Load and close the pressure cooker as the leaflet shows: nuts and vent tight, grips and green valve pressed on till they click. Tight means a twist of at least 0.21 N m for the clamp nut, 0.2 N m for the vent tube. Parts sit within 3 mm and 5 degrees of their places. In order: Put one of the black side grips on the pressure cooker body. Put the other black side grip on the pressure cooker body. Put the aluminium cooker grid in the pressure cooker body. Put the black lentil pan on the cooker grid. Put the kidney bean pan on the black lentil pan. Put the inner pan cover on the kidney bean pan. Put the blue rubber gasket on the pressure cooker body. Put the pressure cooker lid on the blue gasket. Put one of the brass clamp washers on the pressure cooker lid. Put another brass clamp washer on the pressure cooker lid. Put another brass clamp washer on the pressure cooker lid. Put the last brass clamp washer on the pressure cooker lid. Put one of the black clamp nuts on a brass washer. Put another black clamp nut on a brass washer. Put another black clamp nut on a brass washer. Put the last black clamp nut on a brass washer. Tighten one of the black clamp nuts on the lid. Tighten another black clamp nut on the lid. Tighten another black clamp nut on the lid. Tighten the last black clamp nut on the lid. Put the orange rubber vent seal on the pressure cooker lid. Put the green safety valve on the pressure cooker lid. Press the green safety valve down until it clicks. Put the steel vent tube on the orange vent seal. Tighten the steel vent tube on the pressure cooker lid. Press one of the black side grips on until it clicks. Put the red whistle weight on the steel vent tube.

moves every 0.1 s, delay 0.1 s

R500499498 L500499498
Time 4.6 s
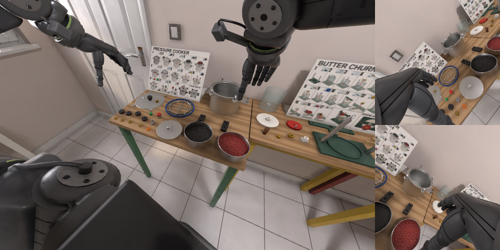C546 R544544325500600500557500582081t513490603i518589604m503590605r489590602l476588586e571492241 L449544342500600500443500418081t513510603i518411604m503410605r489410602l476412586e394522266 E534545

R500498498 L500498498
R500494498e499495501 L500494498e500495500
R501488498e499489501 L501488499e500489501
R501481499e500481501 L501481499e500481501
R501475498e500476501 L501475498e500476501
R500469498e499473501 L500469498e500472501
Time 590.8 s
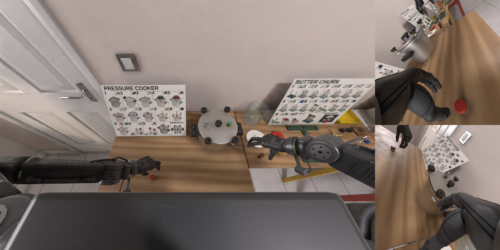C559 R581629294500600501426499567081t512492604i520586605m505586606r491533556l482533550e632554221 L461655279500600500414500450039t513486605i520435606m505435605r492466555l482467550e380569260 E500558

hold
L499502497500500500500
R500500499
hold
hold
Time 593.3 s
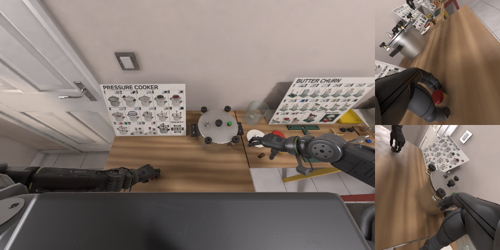C559 R581628294500600500425500567081t512492604i520586605m505586606r491533556l482532550e631554220 L460666275500600500414500450038t513486605i520435606m505435605r492466555l482467550e381576258 E500558

Lt500491500i500509500m500509500
Lt500495499i499504499m500503499
Lt501489496i499505498m500504498r500500498l501500498
Lt502482494i498508497m500507497
Lt502482494m500508497r500500497
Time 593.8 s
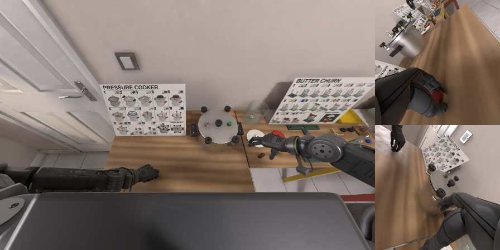C559 R581628294500600500425500567081t512492604i520586605m505586606r491533556l482532550e631554220 L460666275500600500414500450019t513476604i520446605m505444605r492466555l482467550e381576258 E500558

Li499509497m499509496l501500498
Lt500489497i499507498m500507498r500500498
Lr500500498l500500498
Li499506499r500500498l500500498
Lr500500498
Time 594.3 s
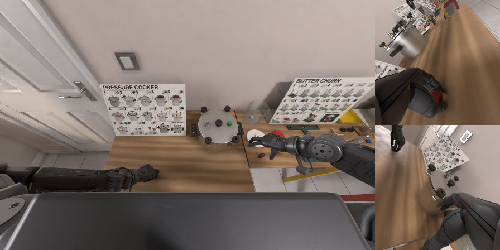C559 R581628294500600500425500567081t512492604i520586605m505586606r491533556l482532550e631554220 L460666275500600500414500450017t513475604i520446605m505445605r492466551l483467547e381576258 E500558

hold
Lr500499498l500499498
L500495500
L501486502
L506477508
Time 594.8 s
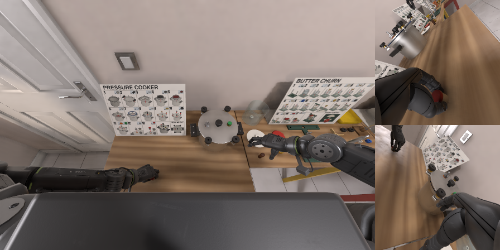C559 R581628294500600500425500567081t512492604i520586605m505586606r491533556l482532550e631554220 L460666275500600500414500450017t513475604i520447605m506445605r492466549l482466544e381575258 E500558

L512472516m499507497r499499499l500499499
L522469527
L531469538t501487496i499506498e514493540
L538467544t501485495i499507497m500508497r500499499l500499500
L543466545t501483494
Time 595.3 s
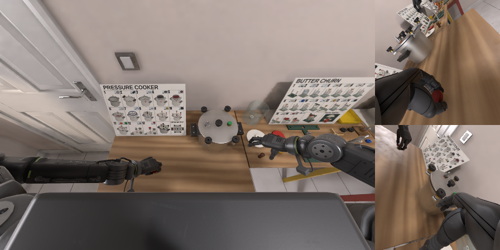C559 R581628294500600500425500567081t512492604i520586605m505586606r491533556l482532550e631554220 L466656282500600500414500450017t513475604i520447605m505445605r491465548l482465543e383572264 E500558

L546463543t501482494i499508497m500509496
L547460539
L548457536e536482551
L549456534
L550457533
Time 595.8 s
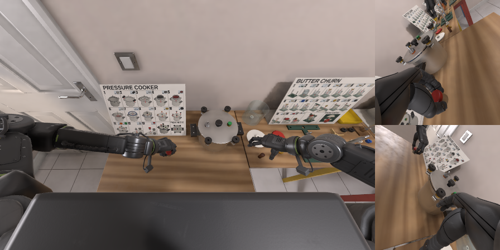C559 R581628294500600500425500567081t512492604i520586605m505586606r491533556l482532550e631554220 L484641299500600500414500450016t512475604i520447605m505445605r491464547l482465543e394568285 E500558

L550458533
L551459534
L551460535e548472534
L552463536501501499500e549472530
L553468537
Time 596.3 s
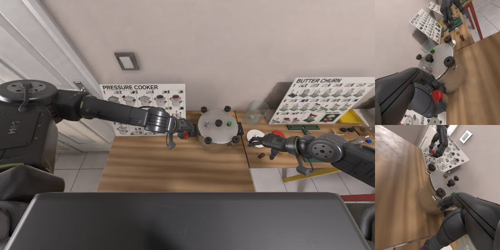C559 R581628294500600500425500567081t512492604i520586605m505586606r491533556l482532550e631554219 L504625313499600500414499450016t512475604i520447605m505445605r491464547l482465543e412559301 E500558

L551476536
L547485533
L538496527
L527505520
L516509512
